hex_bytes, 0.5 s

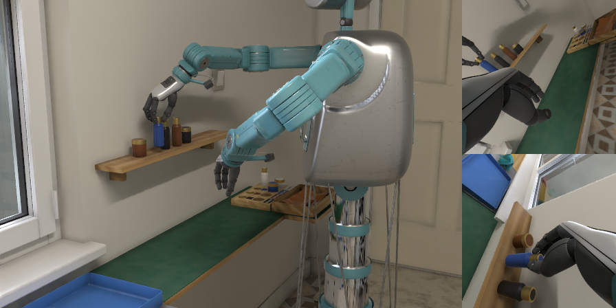R -222 259 1715, -23 92 30, -80 0 -60, 16, tips 15 31 124, 21 60 125, 4 63 125. L -17 435 1547, -10 97 24, 36 26 -90, 26, tips 15 -27 124, 21 -67 125, 4 -68 125. Base. Camera 678, 0 21 98, 100 1 0

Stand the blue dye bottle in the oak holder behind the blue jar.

B034CA7E680281581BFE88098377F07FB7E67F87FC7F47FE800800800800800800B9D800800800800800800800800800800800800
